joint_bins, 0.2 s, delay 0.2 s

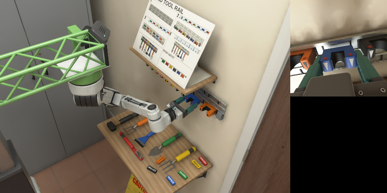R joints -55 47 107 136 45 -82 108, 822 -122 399, 99 5 9, -5 100 -1, 69. Torso joints 594. Base. Camera 54 -841 1375, 41 61 -68, 83 -56 0

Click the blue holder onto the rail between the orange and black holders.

131 129 124 124 126 131 127 160 128 128 128 128
